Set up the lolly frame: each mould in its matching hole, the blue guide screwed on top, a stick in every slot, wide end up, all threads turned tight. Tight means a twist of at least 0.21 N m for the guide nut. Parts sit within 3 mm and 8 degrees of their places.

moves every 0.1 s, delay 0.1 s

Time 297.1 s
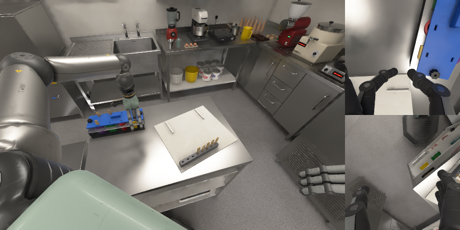C547 R604595273501600501410500543126t500425645i523574647m500574647r477574647e624499203 L450646382502600493467507594018t500519645i523398629m500483647r477398629e403548334 E525547

L558498472500496500500e527501514
L559499472500496500500e533497515
L559499472500497499500e539492515
L558499472500497499500e540495514
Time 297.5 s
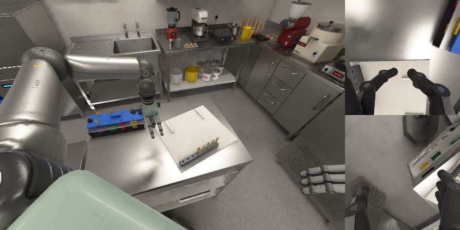C547 R604594273501600501410500543126t500425645i523574647m500574647r477574647e624499203 L476645370503600493462507592018t500519645i523398629m500483647r477398629e415546340 E525547

L559499472500496500500e546499513
L557500472500496500500
L558498472500497499500
L558498473500497499500
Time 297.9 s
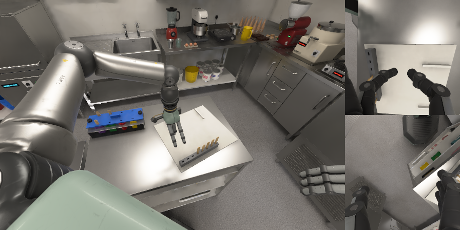C547 R604594273500600501410500543126t500425645i523574647m500574647r477574647e624499203 L502645358503600493457507590018t500519645i523398629m500483647r477398629e433545346 E525547

L556500473500496500500
L554501474500496500500e553502499
L546505478e548495496
L536509483501498499500e540497494
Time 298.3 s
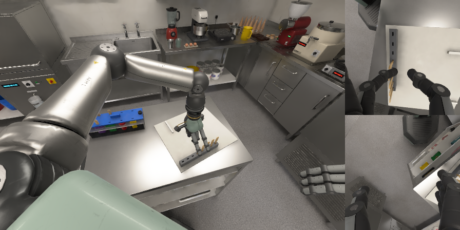C547 R603595273501600501410500543126t500425645i523574647m500574647r477574647e623499203 L530646345503600493452508587018t500519645i523398629m500483647r477398629e461547346 E525547

L523512488
L510512494
L502508498
L498504499
